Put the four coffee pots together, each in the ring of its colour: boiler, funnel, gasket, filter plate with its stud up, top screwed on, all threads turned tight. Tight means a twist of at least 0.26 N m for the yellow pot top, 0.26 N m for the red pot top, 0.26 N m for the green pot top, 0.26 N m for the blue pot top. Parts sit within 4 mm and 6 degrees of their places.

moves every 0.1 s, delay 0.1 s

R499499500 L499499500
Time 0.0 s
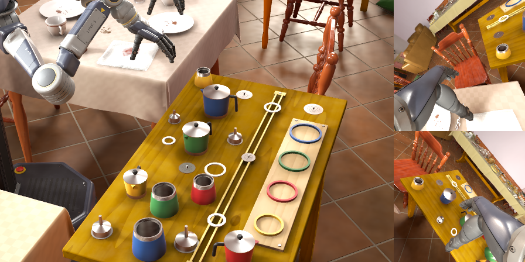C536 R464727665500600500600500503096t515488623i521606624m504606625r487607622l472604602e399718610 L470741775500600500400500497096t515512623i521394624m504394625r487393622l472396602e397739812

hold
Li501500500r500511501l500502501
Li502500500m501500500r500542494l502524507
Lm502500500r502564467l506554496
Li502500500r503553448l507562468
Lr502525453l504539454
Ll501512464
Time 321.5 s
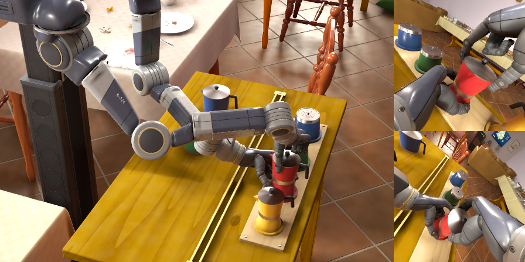C536 R557756573502600500544499590064t516506624i524585625m507586626r490543555l478542551e472711539 L557776574553548430420500440065t515493624i523414625m507414625r490460566l479461560e462740654

R498497501500482501500 Li500505500m500499500
R498497501 L499499501i500505500
Li500505500
Lt500485500i500505500m499507500l500500499
Lt501469496i499513498m499515497r500500497l500500498
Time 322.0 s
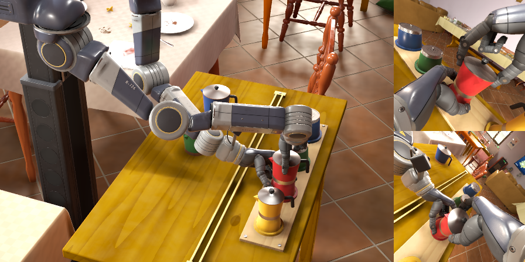C536 R557755573501600501515499599064t516506624i524585625m507586626r490543555l478542551e480702544 L557776574553548430420500440063t516494624i524419625m507414625r490460566l479461560e462740654

Lt502455490i498521496m499522495l500500497
Lt502456489i498522496r500500497
Lt502455488i498523495m500522494r500500497l501499497
Lr500500497
Ll501499498
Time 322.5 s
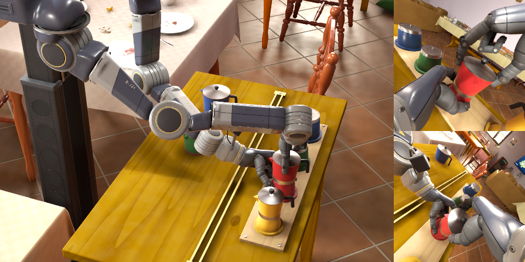C536 R557755573501600501515499599064t515506624i524585625m507586626r490543555l478542551e480702544 L557776574553548430420500440057t516490624i524420625m506417625r490460562l479461556e462740654

Lr500500497l500500498
R498498500499505500500
R498498499499521500500 Lr500499497l500500498
R498498499499534500500
R498498499499542500500 L499499502
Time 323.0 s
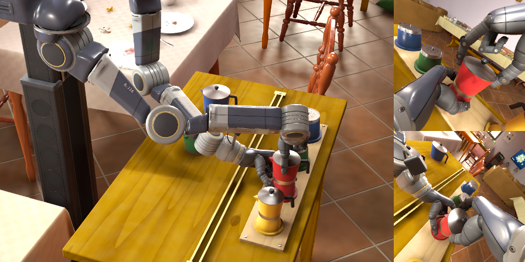C536 R557755573500600500528500596064t514507624i524585625m507586626r490543555l478542551e477706541 L557776574553548430420500440057t516490624i524420625m507417625r490460558l479460553e462740654

R499498500499547500500e469527492 Lm499522495r499499499l500499499
R499498500499550500500
R498499500499550500500
R498499500499550500500 Lr500498499l500499499
R499498500499550501500
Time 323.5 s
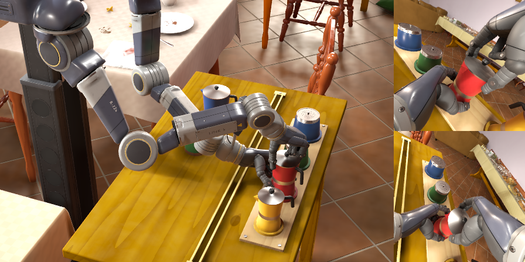C536 R557755573501600500591499542064t514507624i524585625m507586626r490543555l478542551e461721539 L557776574553548430420500440057t515491624i524420625m507417625r490459557l478459552e462740654

R499498501499551501500t506544490m499475494
R499498500499552501500
R498497500499547500500t513544490 Lt507456488m499523494
R499499500499481500500t520544491i495477497m496473494 L499500502500499500500
Rt526544491m495472493
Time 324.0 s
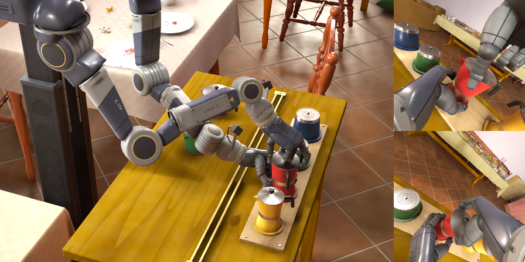C536 R557756573502600500590499457062t500509622i527583625m510588625r490543555l478542551e463724551 L557776572551548428418500442056t510489624i525421625m508415626r490457556l478458551e462740654

Lt509458488i496523495m498525493
Rt512546489m498475493 L497498502
hold
L499499501500500500500
L499499501
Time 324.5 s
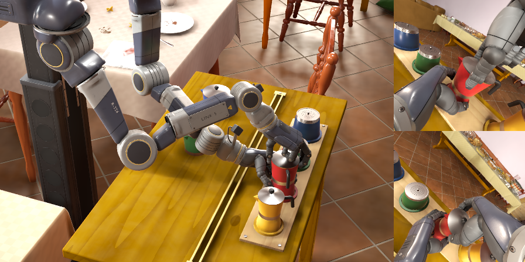C536 R557756573501600500599499489064t516506624i524584625m506586625r490543555l478542551e460725546 L557776573551548429418500442056t513489624i524420625m507415626r490457556l478458551e462740654

Lt509458488
hold
L499499500500500500500
hold
Rt507546489m500477494
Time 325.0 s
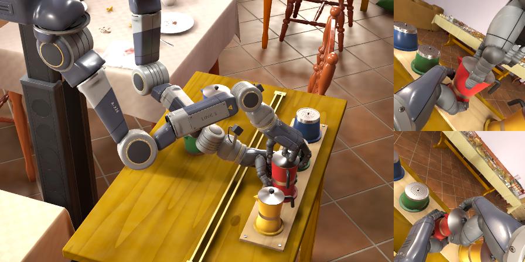C536 R557756573501600500599499488064t516506625i524584625m506586625r490543555l478542551e460725546 L557776573549549428417500444056t514489624i524420625m507415626r490457556l478458551e462740655

hold
L499499501499498500500t507469494i498517497m499518496
R499497501500500501500 L498499502499494500500t502491500i499505500m500505500
R499497501500498501500 L497498502499492499500t500501500i500499500m500499500
L497498502500494499500t500502500i500498500m500498500
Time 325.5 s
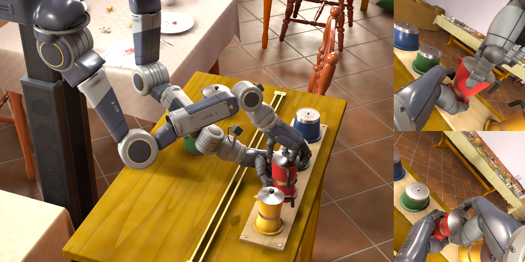C536 R557756573500600499599500490064t516506625i524584625m506586625r490543555l478542551e461725546 L557776573552548429419500441058t514490624i524419626m507415626r490457556l478458551e462740654

L498499502500497500500t500503500i500497500m500497500
Rt503545489 L498499501t501504500i500497500m500496500
R499499502 Lt501512499i499487499m500488499r500501502l500501501
R499501501t500545489 Lt501510499i500489499m500491499r500502506l501502505
R499502501 Lt500506500i500493500m500496500r500502505l500502504
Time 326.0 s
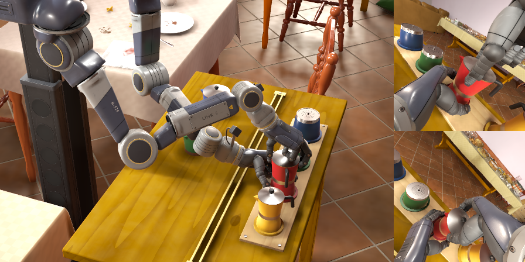C536 R557756573500600499600500490064t520506625i523585625m505585625r490543555l478542551e461725546 L557776573554548431421500438076t515499624i524410625m507406626r490458557l478459551e462740653

Rt499545489 Lt500500501m499502500r500503505l501502506
Lr500502503
Lr500501503l501500504
Rt499545489 Lt500499500l500500502
Lr500500502
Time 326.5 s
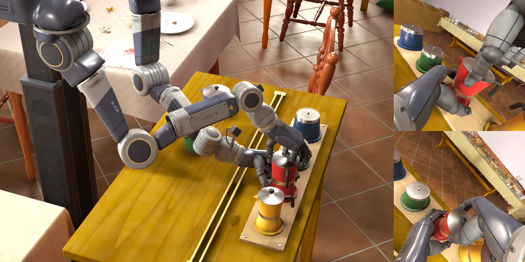C536 R557756573500600499599500490064t519506624i523585625m505585625r490543555l478542551e461725546 L557776573555548431421500438080t515501625i524406626m506406625r490461564l479461559e462740653

Lr500499501
Lr500499501
L500499501r500499501
Rt499545490m501477495
hold
hold
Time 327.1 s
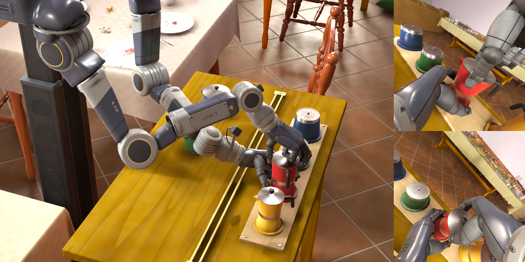C536 R557756573500600499599500490064t516507624i523585625m505586625r490543555l478542551e461725546 L557776574554548431421500438080t515501624i524406626m506406625r490460566l478461559e462740653

hold
Rt500526497i499486499m500486498
Rt501502500i500499500m500499500
Rt501499500i500501500m500501500
Rt501498500i500503500m500503500
Rt500498500i499504500m500503500
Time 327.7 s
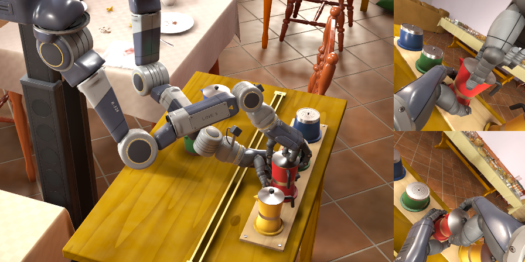C536 R557756573500600499599500490068t515504624i523586625m506587626r490543555l478542551e461725546 L557776574554548431421500438080t515501624i524406626m506406625r490460566l478461559e462740653

Rt500493499i500507500m500507500r500499502l500499501
R499499500t500489499i500511500m500511500r500498504l500498503
Rt500493500i501507500m500507500r500496505l501498506
Rt500498501r500498506l501499503
Rt500502501
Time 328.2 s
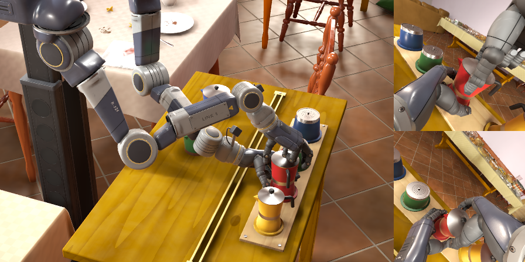C536 R557756573500600500599500490089t515494624i523597625m506598626r490541559l478540554e461725546 L557776574554548431421500438080t515501624i524406626m506406625r490460566l478461559e462740653

Rr500499503l500500502
Rt500502500r500500502l500500502
Rr500500502
Rl500500502
Rr500500502
L497497503
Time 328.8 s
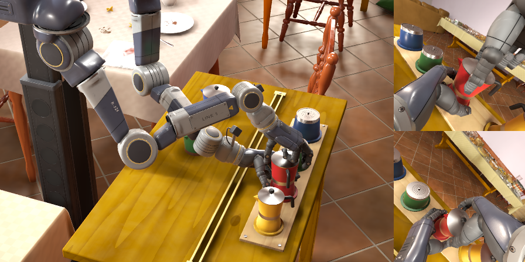C536 R557756573500600500599500490085t515497624i524597625m506598626r490540565l478540558e461725546 L557776574554548431421500438080t515501624i524406626m506406625r490460566l478461559e462740653

L492493509
Rl501499501 L486488518
L480482527
L478479535503501501500
L481477542510505504500
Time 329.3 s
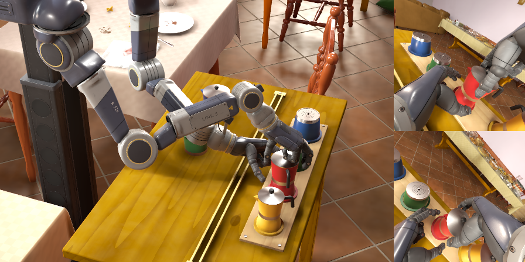C536 R557756573500600500599500490085t515497624i524597625m506598626r490540566l479539560e461725546 L550770583554549431421501438080t515501624i524406626m506406625r490460566l478461559e458741663

R499497501 L489479547516508507500
R499491500 L498483551519509508500
R498484501 L506487552521510509500
R496477503 L512490552521510509500
R489476510500495500500t500494500i500506500m500505500 L514492551521511508500
